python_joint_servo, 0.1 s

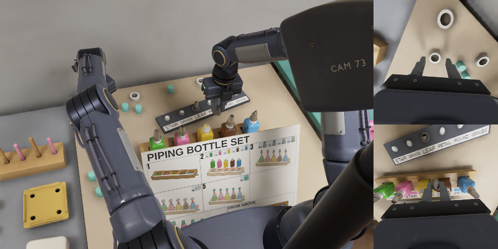R joints -16 48 -4 87 -22 52 27, 523 -101 143, 1 0 -100, 1 -100 0, 18. L joints 7 78 4 31 -25 70 33, 685 252 44, 0 0 -100, 50 -86 0, 52. Torso joints 571. Base. Camera -133 235 951, 59 -21 -78, -28 -96 5
right.servo_j([-0.276, 0.831, -0.062, 1.521, -0.384, 0.901, 0.474])
right.gripper.move(0.018)
left.servo_j([0.126, 1.361, 0.073, 0.548, -0.444, 1.222, 0.568])
left.gripper.move(0.052)
torso.move(0.571)
base.move(0.000, 0.000, 0.000)

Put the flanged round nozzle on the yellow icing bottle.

right.servo_j([-0.365, 0.798, -0.062, 1.588, -0.372, 0.905, 0.569])
right.gripper.move(0.000)
